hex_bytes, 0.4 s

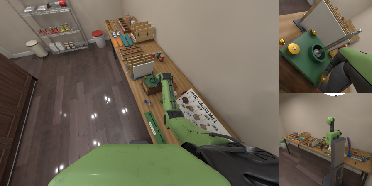R 189 673 540, 30 94 12, -36 -1 93, 8, tips 16 31 124, 15 62 125, 7 45 63, -10 43 56. Base. Head 0 58. Camera 803, 0 85 53, 100 0 0

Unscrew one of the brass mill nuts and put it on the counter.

8077FC8077AB71D71EFFF800800800800800800800800800800800800800800800800800
